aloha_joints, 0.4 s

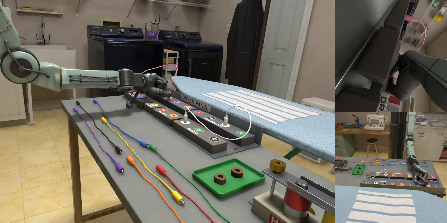R joints 45 15 71 66 -22 -141, 627 -470 51, 43 -83 -34, 90 43 10, 0, tips 22 42 129, 25 65 132, 8 55 75, -13 51 67. Torso joints 684. Base. Camera -463 -716 329, 93 22 -31, 25 -97 6
[0.784, 0.263, 1.240, 1.143, -0.382, -2.467, 0.00, 0.022, 0.042, 0.129, 0.025, 0.065, 0.132, 0.008, 0.055, 0.075, -0.013, 0.051, 0.067, 0.684, 0.000, 0.000, 0.000]

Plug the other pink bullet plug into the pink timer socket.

[0.781, 0.283, 1.156, 1.276, -0.360, -2.608, 0.00, 0.027, 0.070, 0.110, 0.031, 0.038, 0.110, 0.009, 0.054, 0.075, -0.013, 0.052, 0.067, 0.684, 0.000, 0.000, 0.000]
